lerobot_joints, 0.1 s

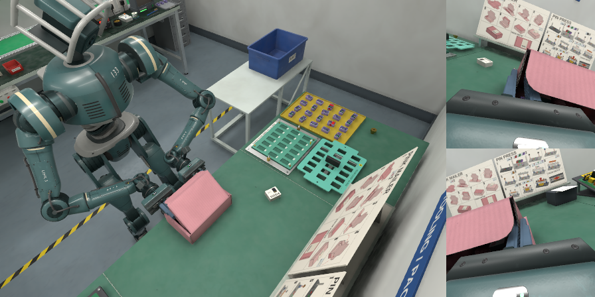R joints 23 26 -72 100 -65 -74 103, 493 -101 887, 99 -10 4, -10 -99 -8, 2. L joints 42 28 -95 98 -53 -83 113, 504 83 888, 100 2 5, 2 -100 9, 16. Torso joints 420. Base. Camera 974 -324 1755, -46 49 -74, 77 64 -6
{"right_j1.pos": 22.6, "right_j2.pos": 26.2, "right_j3.pos": -72.3, "right_j4.pos": 100.0, "right_j5.pos": -65.1, "right_j6.pos": -74.2, "right_j7.pos": 102.6, "right_grip.pos": 2, "left_j1.pos": 41.8, "left_j2.pos": 27.5, "left_j3.pos": -95.1, "left_j4.pos": 98.4, "left_j5.pos": -53.5, "left_j6.pos": -83.4, "left_j7.pos": 112.9, "left_grip.pos": 15, "t1.pos": 419.9, "forward.pos": 0.0, "left.pos": 0.0, "turn_left.pos": 0.0}

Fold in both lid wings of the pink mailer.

{"right_j1.pos": 22.7, "right_j2.pos": 26.2, "right_j3.pos": -72.3, "right_j4.pos": 100.0, "right_j5.pos": -65.0, "right_j6.pos": -74.3, "right_j7.pos": 102.2, "right_grip.pos": 0, "left_j1.pos": 41.8, "left_j2.pos": 27.5, "left_j3.pos": -95.1, "left_j4.pos": 98.3, "left_j5.pos": -53.4, "left_j6.pos": -83.4, "left_j7.pos": 112.8, "left_grip.pos": 16, "t1.pos": 419.9, "forward.pos": 0.0, "left.pos": 0.1, "turn_left.pos": 0.0}
